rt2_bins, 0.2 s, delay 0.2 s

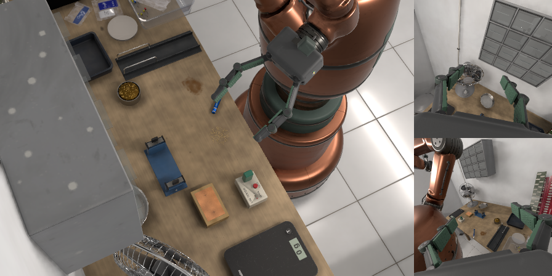R 425 -71 482, 3 97 -23, 100 -3 3, 138. L 145 602 591, 43 82 -39, 89 -46 2, 101. Camera 96 1083 1514, 9 -41 -91, -95 -32 5

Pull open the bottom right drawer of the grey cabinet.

0 128 128 128 128 128 128 0 164 121 116 114 132 111 122
